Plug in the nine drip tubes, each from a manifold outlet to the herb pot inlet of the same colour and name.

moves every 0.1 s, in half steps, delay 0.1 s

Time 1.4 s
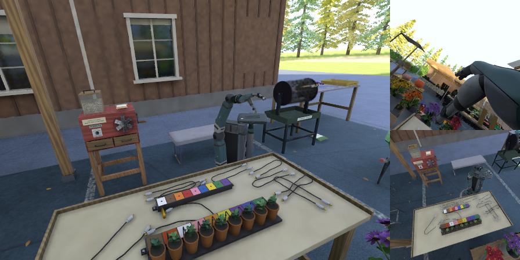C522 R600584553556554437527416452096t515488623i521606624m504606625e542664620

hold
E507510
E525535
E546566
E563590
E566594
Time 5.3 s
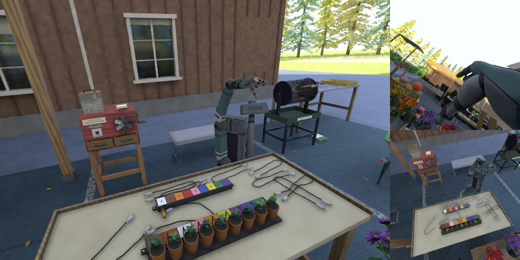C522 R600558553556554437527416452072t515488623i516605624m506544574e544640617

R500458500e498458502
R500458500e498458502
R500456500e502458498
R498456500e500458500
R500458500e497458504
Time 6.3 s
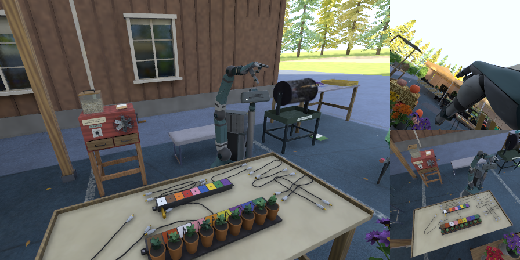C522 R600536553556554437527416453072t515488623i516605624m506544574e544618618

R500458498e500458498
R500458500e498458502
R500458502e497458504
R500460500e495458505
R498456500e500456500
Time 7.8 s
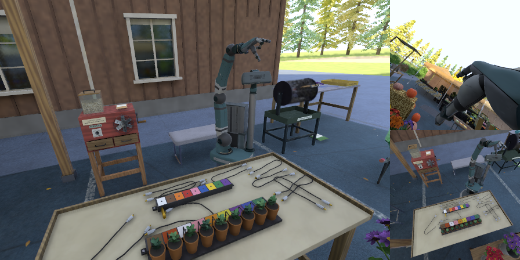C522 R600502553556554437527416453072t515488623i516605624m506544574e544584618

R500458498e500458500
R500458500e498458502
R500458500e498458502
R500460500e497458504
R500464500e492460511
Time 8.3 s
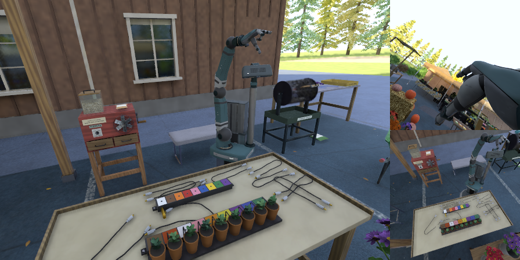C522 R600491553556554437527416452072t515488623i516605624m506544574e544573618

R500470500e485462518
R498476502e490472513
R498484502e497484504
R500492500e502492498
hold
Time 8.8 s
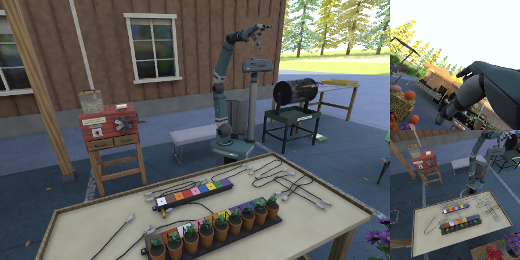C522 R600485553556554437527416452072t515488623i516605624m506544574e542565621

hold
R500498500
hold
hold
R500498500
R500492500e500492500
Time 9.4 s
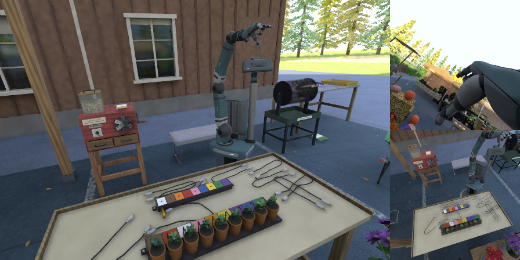C522 R600484553556554437527416453072t515488623i516605624m506544574e542564620

R500484500e500484500
R500476500e500474502
R500468500e500468502
R500460500e500460500
R500454500e505456495
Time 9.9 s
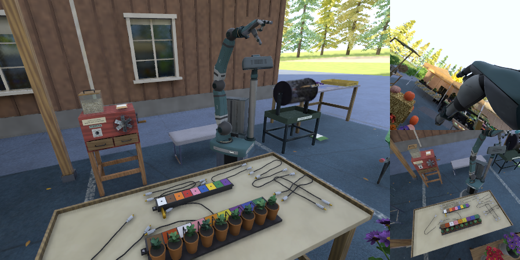C522 R600479553556554437527416453072t515488623i516605624m506544574e542560620

R500446500e512454485
R500446500e512452483
R500454500e505456495
R498458500e500458502
R498458502e500458502
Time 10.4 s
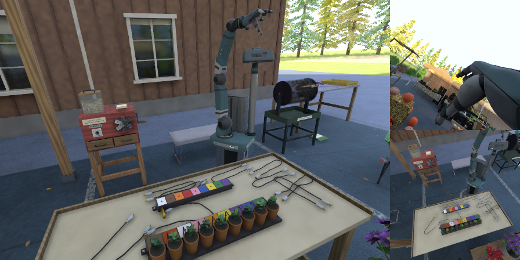C522 R600466553556554437528416452072t515488623i516605624m506544574e544548618

R500456500e500458498
R500458500e498458502
R500458500e500456500
R500458500e500458502
R500456500e502456498
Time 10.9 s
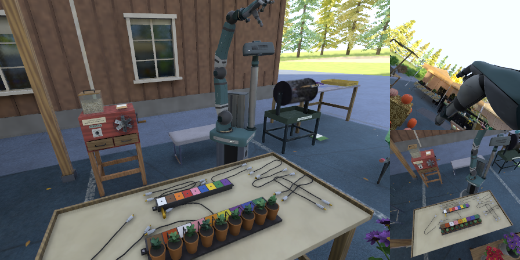C522 R600455553556554437527416452072t515488623i516605624m506544574e544537618

R500456500e500456500
R500458500e497458504
R500456500e500456500
R500456500e500456500
R500456500e502456498
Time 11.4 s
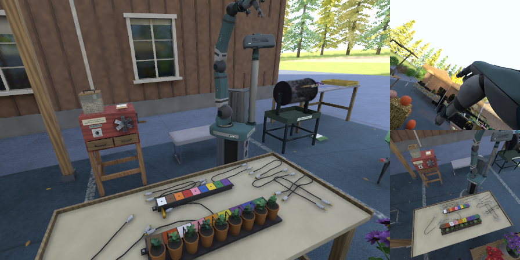C522 R600443553556554437527416453072t515488623i516605624m506544574e544526618

R500458500e500458500
R500458500e498458502
R500458500e500458502
R500458500e498458502
R500458500e500458500
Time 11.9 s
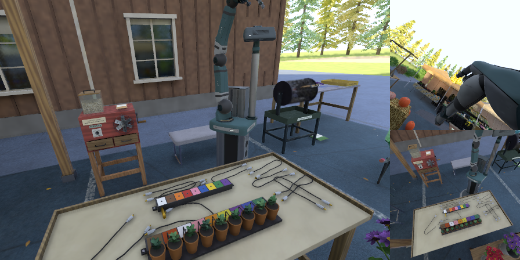C522 R600432553556554437527416453072t515488623i516605624m506544574e544514618

R500456500e500458500
R500456500e500456502
R500456500e498456502
R498456502e500456502
R498458500e498458502
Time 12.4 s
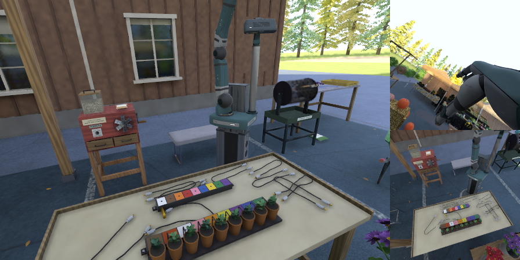C522 R600421553556554437527416452072t515488623i516605624m506544574e544503618

R500458500e500458502
R500456500e500458500
R500456500e500456502
R500462500e493458509
R500468500e485462518
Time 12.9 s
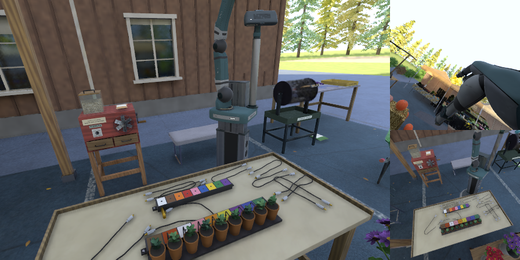C522 R600410552556554437527416452072t515488623i516605624m506544574e544492618

R498476502e490472513
R498486502e495484505
R500494500e500494498
hold
hold
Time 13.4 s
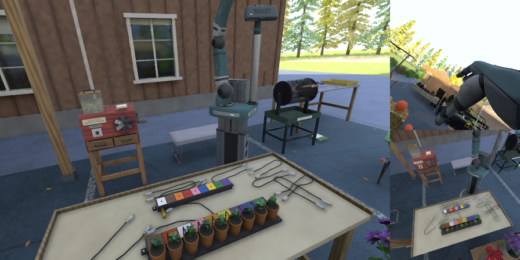C522 R600406553556554437527416452072t515488623i516605624m506544574e542485621

hold
R509510475499502504500t500505501i499495501
R521524446499506508500t500512501i499489501
R534544412499510510500t500512501i500488501
R537560390500512514500t500512499i500487495
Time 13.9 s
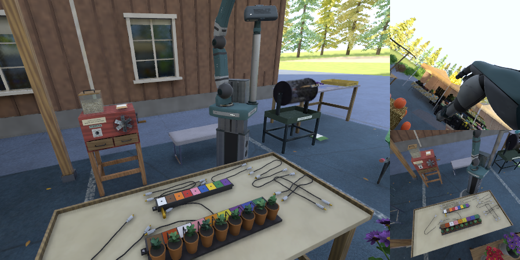C522 R603409546552556435529417452060t515496624i515597625m506544574e543485620

R534572381500512516500t500511493i500487488
R528576381500512516500t500513486i501487483
R523582386502512514500t500511484i501490487
R517588389502510514500t500507489i500497493
R512594393504510515500i499501500
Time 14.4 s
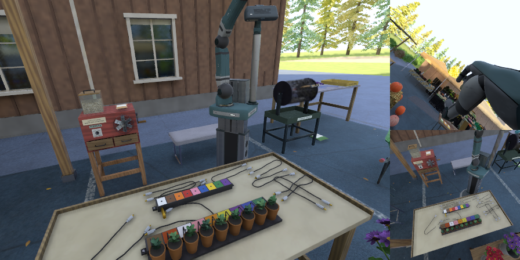C522 R610429515537563431535422448031t516514610i516577608m506544574e547484616

R506598394504510515500t500506498i500496499m500500499
R502602397506510515500t500502499i500498500m500499500
R497604405506508515500t501504499i501495498m500500499
R492610410506508515500t501499499i500501500m500500501
R487614414506508513500
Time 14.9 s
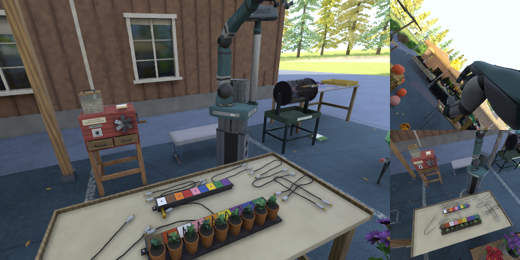C522 R611456489523570432541430441025t516519607i516574607m506544574e551484609

R485616419506508513500
R482620423508508513500
R477622430508506513500
R475624434510506513500
R471626442510506513500
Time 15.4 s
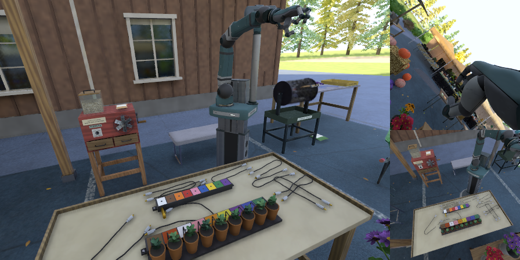C522 R607488469510576436544439434027t517518606i516576608m506544575e554484602

R469628447510506513500
R466630455510506513500
R463632461511506512500
R460634468511506512500
R457634474513504512500
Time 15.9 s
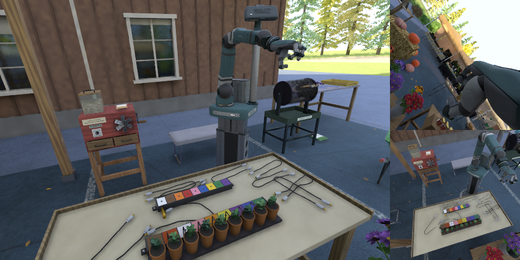C522 R598522457498583444547451427027t517518606i516576608m506544575e557485592

R458632480513504512500
R455634488513504512500
R454636496515504512500
R451636502515504510500
R452634510515504510500
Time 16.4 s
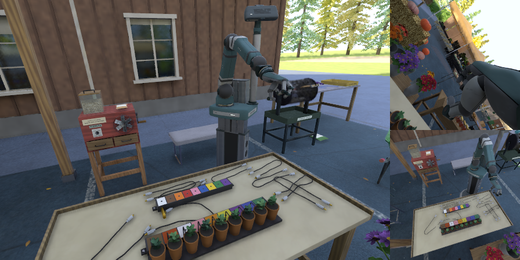C522 R587558454487588454549465420027t517518606i516576608m506544575e558488581

R451634516515504510500
R452630524515502510500
R451630532517502510500
R450628540517502510500
R451626546517502508500
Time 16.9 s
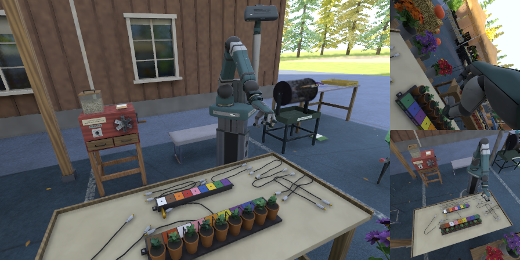C522 R574593460478592467549481415027t517518606i516576608m506544575e558492570

R452622554517502508500
R454616558517502506500
R463594552515502506500
R472566541512502504500
R485534522
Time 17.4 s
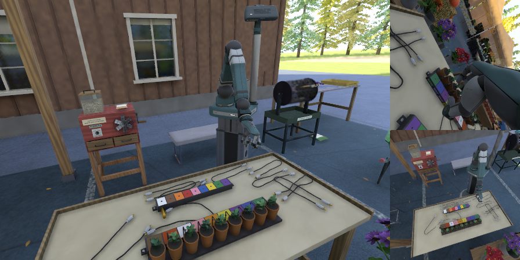C522 R563621474472594480548496412027t517518606i516576608m506544575e557499559

hold
R498500502
hold
R502500500
R513510506500500498500
R530524516501502492500
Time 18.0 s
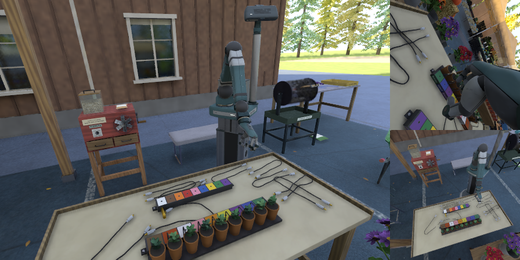C522 R562624476471594482548498412027t517518606i516576608m506544575e556500557

R555542530504504486500
R575558540504504482500
R588570548505504478500
R594574551507504477500
R598576553507504477500
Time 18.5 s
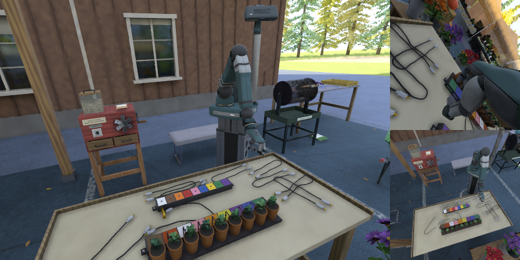C522 R580638486484598486544494410027t517518606i516576608m506544575e563505551

R598574553509504477500
R600576554509504477500
R600574552509504477500
R600576554511502479500
R598574553513502480500
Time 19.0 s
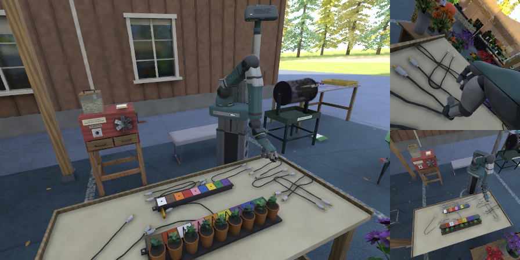C522 R605658499504600494539493408027t517518606i516576608m506544575e579519543

R596572551513502482500
R589566546511502481500
R568552537508502485500
R545534526507502491500
R522516515
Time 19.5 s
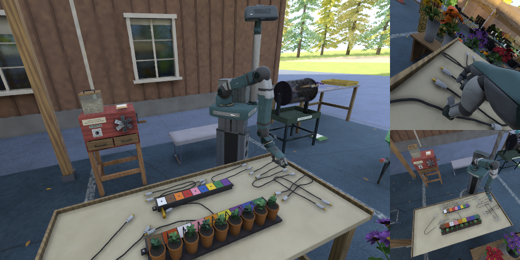C522 R626675511518598504537497407027t517518606i516576608m506544575e596536542

R509504505
hold
hold
R511506493496498497500t500505500i501494500
R522514487494498497500t501511500i502488500
R522518487496498497500t501511500i501488500
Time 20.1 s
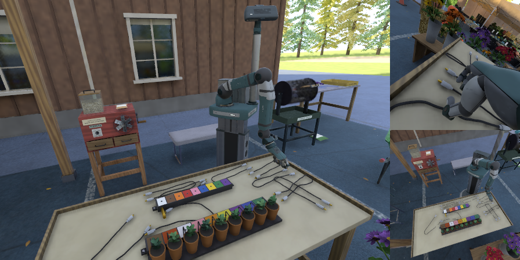C522 R629676511520598504537497407026t517519606i516575608m506544575e599539542

R515520492498498498500t501508500i501488500
R506522497i500495500
R502524498t500504500i500495500
R500518498t500505500i500497500
R500510500t500499500
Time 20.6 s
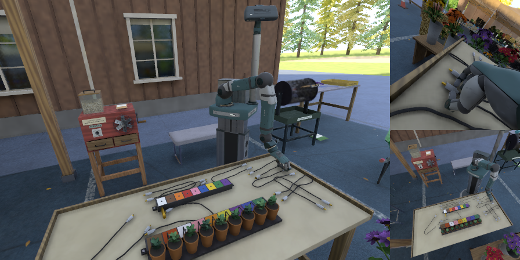C522 R633682509521598503538494408007t518531607i518561608m506544575e601545541

R500504500t500499499i501495498m500500498
Rt500501498i501493497m500500497
Rm500500497
R498502500500502498500t501505498i501494498m500500497
R498502500503510490500i501494498m500500497
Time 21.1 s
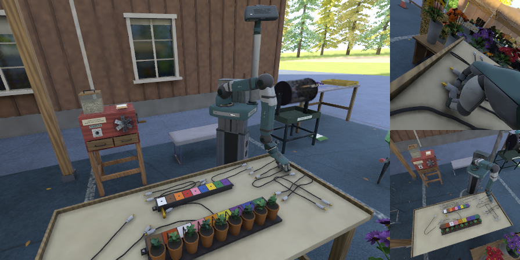C522 R633683509521598503538494408003t518532606i519556607m506544572e601547541

R498502502509522481500m500500497
R500504502513540463500i501493497m500500497
R498506502515552450500m500500497
R497506504511546449500
R497506504506534456500t499502498i501494497m500500497
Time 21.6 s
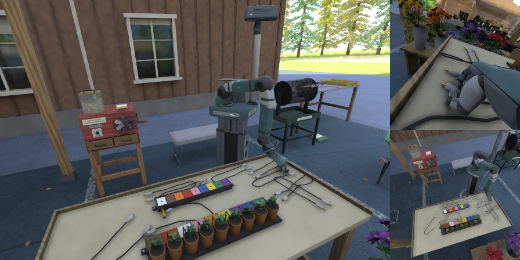C522 R634683509544590501512496401002t519534606i518557608m506544567e601551540

R498504502503520474500t499501499m500500497
R498504500501508490500
Rt499501499m500501498
hold
Rt499504497i501492496m500501500
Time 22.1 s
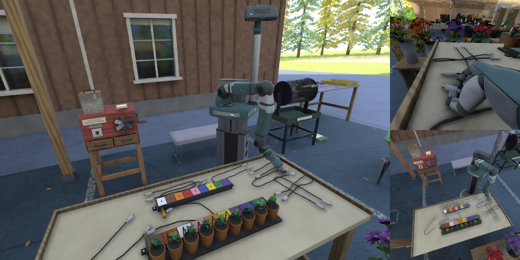C522 R634683509561579495495498400002t518533606i519556608m506544563e602556539

Rt500511494i503486492m500500502
Rt501519489i504480486
Rt501520488i505479485m500500501
R500500502t501521487i505478484m500500499
R498488502500498502500
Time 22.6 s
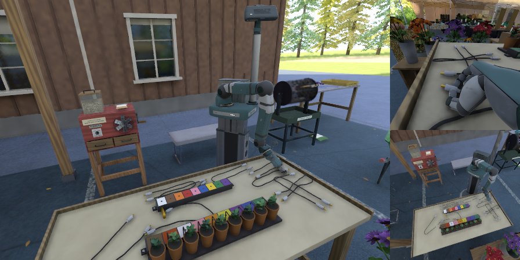C522 R634683509561579495495498400002t518533607i519556608m506544565e602556539

R496476499496496503500
R485464494488490513500m500501499
R473462490479482521500
R463472487469474534500t502519487i505479484
R455484486462468541500t501516490i504482487m500500499
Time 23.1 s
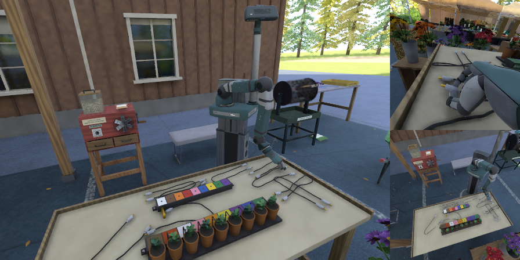C522 R631677508554584493503489401002t518534607i518556609m506545563e599550538

R452488483459466547500t501513492i504483489
R452488485459466549500t501516490i504482487
R450486485461468549500t502518489i505480485
R452484485461468551500t502520487i505478483
R450486485461468551500
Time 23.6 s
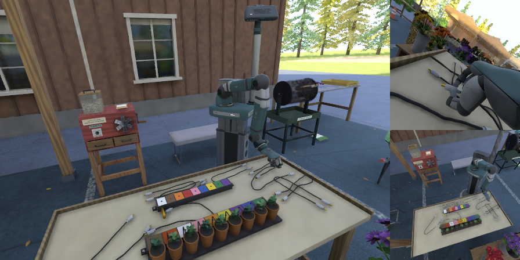C522 R617673503522594472541466415002t518534607i518556609m506545562e593546536

R450486485461470553500t502521486
R450488485463470554500
R450490485462472555500t502519488
R448494485464474556500t501515491i504482487
R446496485464476558500t500511493i503485490m500501499
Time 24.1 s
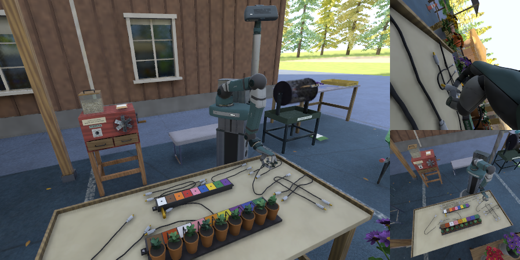C522 R603669498491581443577469444002t518534607i519556609m506545562e588545533

R442498482466480556500t500509495i503487492m500500499
R436500477471486551500
R421500471479498540500m500499501
R408500465487510524500
R396500462494520511500
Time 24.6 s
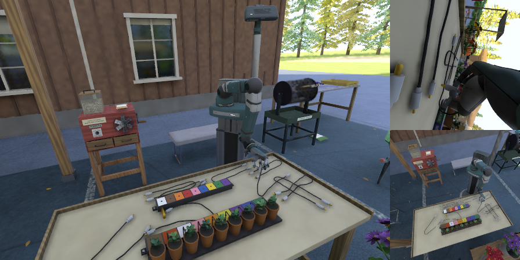C522 R587668492469554421592496461002t518533607i518556609m506545561e580550529

R388500459499526504500t500511493i503485490
R387498457500528500500t501513492i504484489
R385496456500528500500t501515491i504482487
R387486457500528500500t501517490i504481486
R388476459500526500500t501519488i505479484
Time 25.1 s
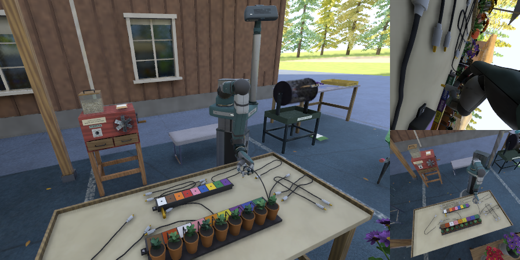C522 R558668482450550429582500442002t518533607i518556609m506545562e561550524

R392472459500524500500t502521487i506478482
R392474459500524500500
R400486462500522500500
R411500468500518500500
R438508478500512502500
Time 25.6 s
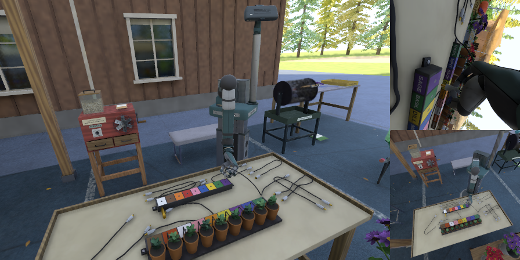C522 R531662472436550441568500426002t518533607i518556609m506545562e543544526

R463512489500508502500
R484508496
R494502499500502500500
R500500500
hold
